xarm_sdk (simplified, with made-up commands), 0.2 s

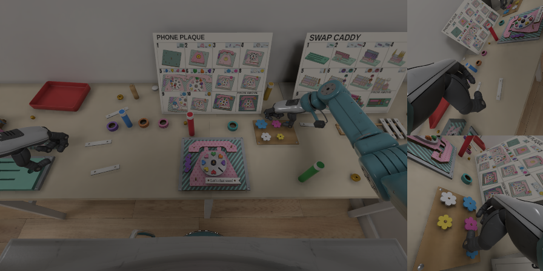R 565 -292 797, 0 1 -100, 49 87 1, 24, tips 17 20 106, 17 74 108, 6 44 75. L 337 387 953, 0 0 -100, -87 50 -1, 13, tips 17 -27 106, 18 -67 108, 6 -44 74. Base. Head 0 57. Camera 125 0 1388, 54 0 -84, 0 -100 0
right.set_servo_cartesian([564.9, -292.2, 797.4, 179.6, 0.0, 150.4])
right.set_gripper_position(213)
right.move_thumb(16.6, 19.7, 106.4)
right.move_index(16.7, 73.6, 107.7)
right.move_middle(6.2, 44.0, 74.5)
left.set_servo_cartesian([337.4, 386.8, 953.4, -179.7, 0.0, -119.8])
left.set_gripper_position(114)
left.move_thumb(17.2, -27.4, 106.3)
left.move_index(17.6, -66.6, 107.7)
left.move_middle(6.1, -43.9, 74.1)
base.move(0.0, 0.0, 0.0)
head.move(0.0, 57.2)

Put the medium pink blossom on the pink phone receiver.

right.set_servo_cartesian([564.7, -292.4, 791.1, 179.7, 0.1, 150.4])
right.set_gripper_position(214)
right.move_thumb(16.9, 19.3, 106.3)
right.move_index(16.6, 73.5, 107.6)
right.move_middle(6.2, 44.1, 74.5)
left.set_servo_cartesian([337.4, 386.8, 953.3, -179.7, -0.1, -119.8])
left.move_thumb(17.1, -27.3, 106.3)
left.move_index(17.5, -66.6, 107.6)
left.move_middle(6.0, -43.9, 74.2)
base.move(0.0, 0.2, 0.0)
